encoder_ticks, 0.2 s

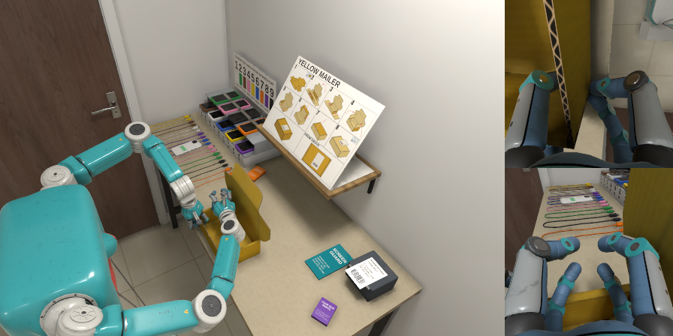R joints 66 20 -57 68 -49 28 -114, 557 126 958, 16 98 -14, 67 -21 -71, 31, tips 0 -22 123, 22 0 123, 0 23 123, -21 0 123. L joints 91 43 -87 106 -97 74 -51, 452 106 869, 16 -1 -99, -69 -71 -11, 11, tips 0 10 116, 17 0 119, 0 -14 118, -9 0 117. Torso joints 388. Base. Camera 242 -761 1900, 35 67 -65, 89 -46 0
2795,2272,1404,2827,1486,2362,749,31,0,-22,123,22,0,123,0,23,123,-21,0,123,3083,2538,1061,3257,940,2892,1463,11,0,10,116,17,0,119,0,-14,118,-9,0,117,388,0,0,2048

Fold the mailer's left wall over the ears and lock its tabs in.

2775,2258,1414,2813,1483,2369,715,37,0,-22,123,21,0,123,0,28,124,-40,0,125,3081,2539,1061,3251,941,2891,1455,11,0,10,116,16,0,120,0,-14,119,-9,0,116,387,0,0,2048
